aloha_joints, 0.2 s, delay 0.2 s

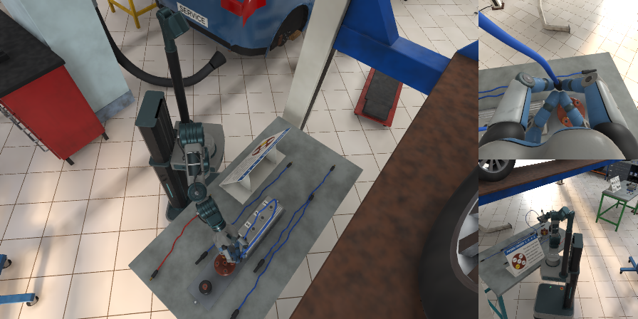R joints 87 -9 3 122 -24 12 117, 295 -586 220, 51 -52 -68, -84 -15 -52, 11, tips 0 -20 155, 20 0 155, 0 10 150, -7 0 149. Torso joints 585. Base. Camera 264 -809 1363, 1 52 -86, 100 6 4
[1.513, -0.150, 0.045, 2.136, -0.418, 0.210, 2.041, 0.07, 0.000, -0.020, 0.155, 0.020, 0.000, 0.155, 0.000, 0.010, 0.150, -0.007, 0.000, 0.149, 0.585, 0.000, 0.000, 0.000]

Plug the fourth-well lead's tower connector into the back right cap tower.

[1.475, -0.050, 0.173, 2.141, -0.324, 0.141, 2.313, 0.00, 0.000, 0.002, 0.143, -0.015, -0.002, 0.130, 0.000, -0.012, 0.133, 0.013, 0.000, 0.133, 0.585, 0.000, 0.000, 0.000]
